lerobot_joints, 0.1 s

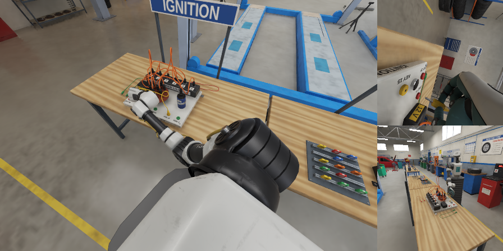R joints 25 5 80 -1 -35 -66, 666 -327 116, 62 -63 -47, 71 70 0, 2, tips 18 34 106, 19 55 108, 7 45 62, -10 43 56, -22 41 51. Torso joints 374. Base. Head -50 55. Camera 49 -59 664, 35 -44 -83, -76 -64 2
{"j1.pos": 24.8, "j2.pos": 5.2, "j3.pos": 79.7, "j4.pos": -1.3, "j5.pos": -35.5, "j6.pos": -65.7, "grip.pos": 2, "thumb_x.pos": 17.6, "thumb_y.pos": 33.6, "thumb_z.pos": 106.1, "index_x.pos": 18.8, "index_y.pos": 55.1, "index_z.pos": 108.2, "middle_x.pos": 6.5, "middle_y.pos": 45.2, "middle_z.pos": 62.2, "ring_x.pos": -9.9, "ring_y.pos": 42.7, "ring_z.pos": 56.0, "little_x.pos": -21.6, "little_y.pos": 41.4, "little_z.pos": 51.1, "t1.pos": 374.4, "forward.pos": 0.0, "left.pos": 0.0, "turn_left.pos": 0.0, "pan.pos": -49.9, "tilt.pos": 55.1}

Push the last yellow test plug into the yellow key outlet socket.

{"j1.pos": 26.1, "j2.pos": 4.8, "j3.pos": 73.3, "j4.pos": -1.7, "j5.pos": -30.4, "j6.pos": -65.9, "grip.pos": 0, "thumb_x.pos": 17.7, "thumb_y.pos": 40.6, "thumb_z.pos": 101.1, "index_x.pos": 21.5, "index_y.pos": 42.0, "index_z.pos": 99.2, "middle_x.pos": 6.6, "middle_y.pos": 44.4, "middle_z.pos": 62.8, "ring_x.pos": -10.0, "ring_y.pos": 42.6, "ring_z.pos": 55.9, "little_x.pos": -20.9, "little_y.pos": 40.6, "little_z.pos": 51.9, "t1.pos": 374.4, "forward.pos": -0.1, "left.pos": 0.1, "turn_left.pos": 0.0, "pan.pos": -49.9, "tilt.pos": 55.1}
